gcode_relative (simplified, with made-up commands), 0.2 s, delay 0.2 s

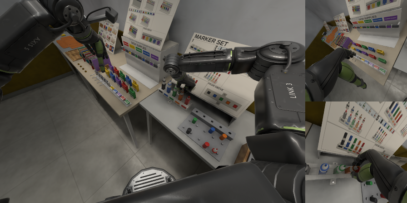R 492 -283 111, 0 0 -100, 10 -100 0, 20, tips 14 28 124, 24 63 126, 6 62 125, -10 43 56, -22 42 51. L 555 100 300, 0 0 -100, -100 0 0, 96, tips 15 12 123, 21 -106 124, 4 -106 125, -13 -107 122, -28 -104 102. Base. Camera 101 -16 523, 64 -14 -76, -21 -98 0

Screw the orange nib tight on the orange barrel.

T1 G91 G1 X-0.1 Y-0.6 Z-0.6 A0.0 B0.1 C23.7 S27.6
T1 M100 (index) 0.1 -1.1 0.0
T1 M100 (ring) 0.1 0.2 3.3
T1 M100 (little) -0.1 -0.4 1.4
T2 G91 G1 X-0.3 Y-0.3 Z0.2
